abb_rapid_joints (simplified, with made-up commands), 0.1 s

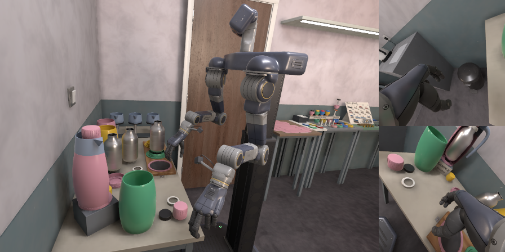R joints -52 -26 18 120 -1 -59 15, 319 -87 145, 0 0 -100, 92 40 0, 62, tips 15 8 125, 23 85 125, 6 85 126, -10 40 66, -22 39 60. L joints 12 -11 27 111 4 -65 1, 339 420 149, -1 0 -100, -78 -63 1, 58, tips 15 -10 124, 24 -84 125, 6 -84 125, -10 -40 66, -21 -39 59. Torso joints 688. Base. Camera 554 906 635, -28 -92 -29, -96 27 8
T_ROB_R: MoveAbsJ [-52.2,-26.3,18.2,120.0,-1.2,-58.9,15.0], v10, fine, tool0;
T_ROB_R: g_MoveTo 61.9;
T_ROB_R: Set_thumb [14.8,8.2,124.6];
T_ROB_R: Set_index [23.5,84.8,125.5];
T_ROB_R: Set_middle [5.9,85.3,125.8];
T_ROB_R: Set_ring [-9.8,40.2,65.9];
T_ROB_R: Set_little [-21.7,39.0,59.6];
T_ROB_L: MoveAbsJ [12.2,-10.6,26.6,111.4,3.9,-65.1,1.4], v10, fine, tool0;
T_ROB_L: g_MoveTo 58.4;
T_ROB_L: Set_thumb [14.8,-10.2,124.3];
T_ROB_L: Set_index [23.9,-83.6,125.3];
T_ROB_L: Set_middle [6.2,-83.7,124.9];
T_ROB_L: Set_ring [-9.7,-40.4,65.7];
T_ROB_L: Set_little [-21.1,-38.9,59.5];
Set_torso [687.9];
Set_base [0.0,0.0,0.0];

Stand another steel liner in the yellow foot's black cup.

T_ROB_R: MoveAbsJ [-51.3,-22.1,28.1,121.5,4.5,-65.2,9.3], v400, fine, tool0;
T_ROB_R: g_MoveTo 62.1;
T_ROB_R: Set_thumb [14.8,7.9,124.6];
T_ROB_R: Set_index [23.4,85.0,125.5];
T_ROB_R: Set_middle [5.8,85.5,125.8];
T_ROB_R: Set_little [-21.5,39.0,59.7];
T_ROB_L: g_MoveTo 58.9;
T_ROB_L: Set_thumb [14.6,-10.2,124.3];
T_ROB_L: Set_index [23.8,-83.3,125.3];
T_ROB_L: Set_middle [6.2,-84.3,124.9];
T_ROB_L: Set_ring [-9.7,-40.5,65.8];
T_ROB_L: Set_little [-20.8,-38.9,59.5];
Set_base [0.0,-0.1,0.0];
